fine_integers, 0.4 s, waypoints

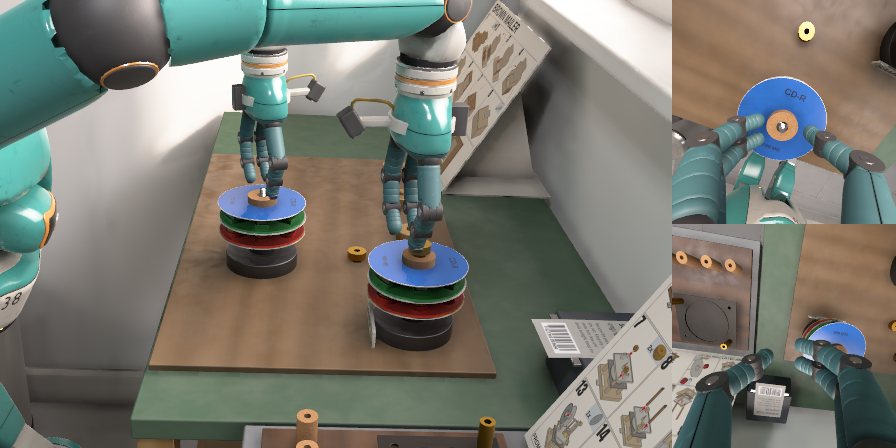R 609 -94 197, 0 0 -100, -29 96 0, 23, tips 0 -20 146, 12 20 146, -12 19 146. L 419 156 136, 2 0 -100, 44 -90 1, 42, tips 0 30 145, 12 -29 146, -12 -29 146. Base. Camera 571 -882 567, -5 90 -43, 100 7 5
60873,-9407,19722,-4651,31058,-33,2271,0,-2029,14559,1151,1976,14619,-1152,1927,14642,41906,15637,13603,30555,7170,306,4231,0,3006,14490,1151,-2925,14644,-1152,-2945,14605,0,0,0

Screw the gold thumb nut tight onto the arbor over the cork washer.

60882,-9399,19714,-4651,31059,-33,2291,0,-1988,14552,1151,1962,14697,-1152,1938,14637,47784,16919,13558,28548,13193,180,4512,0,3089,14488,1151,-3059,14643,-1151,-3029,14605,-14,8,1
